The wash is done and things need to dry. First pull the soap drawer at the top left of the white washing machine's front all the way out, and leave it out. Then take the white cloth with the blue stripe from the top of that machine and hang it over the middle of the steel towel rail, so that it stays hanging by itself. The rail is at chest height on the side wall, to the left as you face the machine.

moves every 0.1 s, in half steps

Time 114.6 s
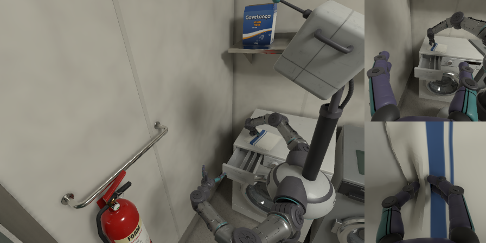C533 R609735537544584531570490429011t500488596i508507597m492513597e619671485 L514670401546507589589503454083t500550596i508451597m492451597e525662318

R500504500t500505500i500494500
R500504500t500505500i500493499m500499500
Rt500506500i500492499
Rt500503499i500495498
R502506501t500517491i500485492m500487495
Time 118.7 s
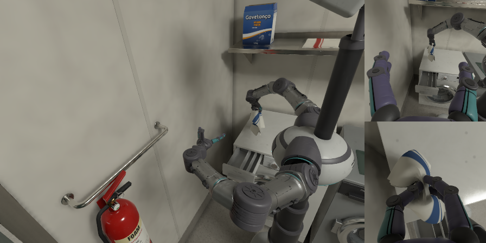C533 R609682537544584531570490429000t500494595i508503597m492507594e619618485 L513616402546507589589503454083t500550596i508451597m492451597e526609318

R500456500e500458500 L501456498e500458500
R501458498e500460500 L500458500e500458500
R500460500e500460500 L500460500e500460500
R500458500e500460500 L500458500e500458500
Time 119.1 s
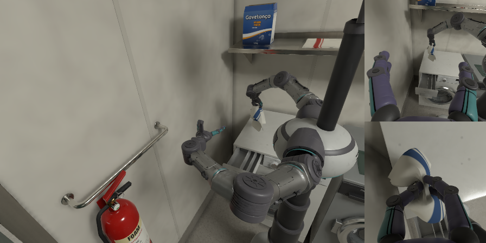C533 R609672537544584531570490429000t500494595i508503597m492507594e619609485 L514607402546507589589503454083t500550596i508451597m492451597e526600318

R500460500e500460500 L501460498e500460500
R501460498e500460500 L501460498e500460500
R501458498e500460500 L500460500e500460500
R500460500e500462500 L500460500e500462500
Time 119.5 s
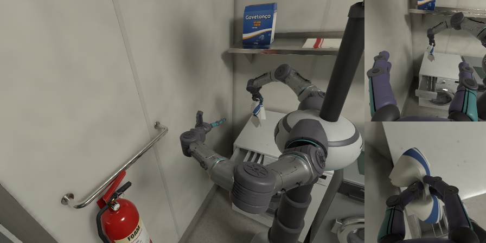C533 R609665537544584531570490429000t500494595i508503597m492507594e619600485 L514599401546507589589503454083t500550596i508451597m492451597e526591318

R500464500e497464500 L500464500e500462500
R500464500e500462500 L500464500e500462500
R500460500e500460500 L501460498e500462500
R501460498e500460500 L501460498e500462500
